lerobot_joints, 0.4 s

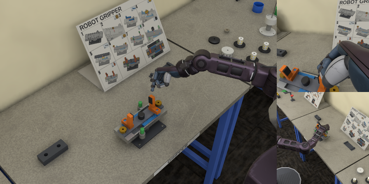R joints 79 40 -75 82 97 -42 39, 613 -49 167, -12 70 -70, 99 17 0, 0, tips 19 40 69, 14 42 105, 5 36 66, -8 33 59, -18 32 52. Torso joints 645. Base. Camera -101 531 1046, 58 -42 -70, -58 -81 0
{"j1.pos": 78.6, "j2.pos": 40.3, "j3.pos": -75.5, "j4.pos": 81.7, "j5.pos": 96.6, "j6.pos": -41.6, "j7.pos": 39.4, "grip.pos": 0, "thumb_x.pos": 19.5, "thumb_y.pos": 39.8, "thumb_z.pos": 69.4, "index_x.pos": 14.3, "index_y.pos": 41.7, "index_z.pos": 105.0, "middle_x.pos": 5.3, "middle_y.pos": 36.5, "middle_z.pos": 65.6, "ring_x.pos": -8.1, "ring_y.pos": 33.4, "ring_z.pos": 58.8, "little_x.pos": -18.5, "little_y.pos": 32.4, "little_z.pos": 51.6, "t1.pos": 645.3, "forward.pos": 0.0, "left.pos": 0.0, "turn_left.pos": 0.0}

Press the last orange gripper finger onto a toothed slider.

{"j1.pos": 81.5, "j2.pos": 41.5, "j3.pos": -79.6, "j4.pos": 85.9, "j5.pos": 89.7, "j6.pos": -40.5, "j7.pos": 49.2, "grip.pos": 0, "thumb_x.pos": 17.8, "thumb_y.pos": 37.7, "thumb_z.pos": 67.6, "index_x.pos": 14.3, "index_y.pos": 40.6, "index_z.pos": 105.2, "middle_x.pos": 5.3, "middle_y.pos": 36.9, "middle_z.pos": 62.7, "ring_x.pos": -8.2, "ring_y.pos": 33.8, "ring_z.pos": 55.3, "little_x.pos": -18.5, "little_y.pos": 32.4, "little_z.pos": 49.9, "t1.pos": 645.2, "forward.pos": -0.1, "left.pos": -0.1, "turn_left.pos": 0.0}
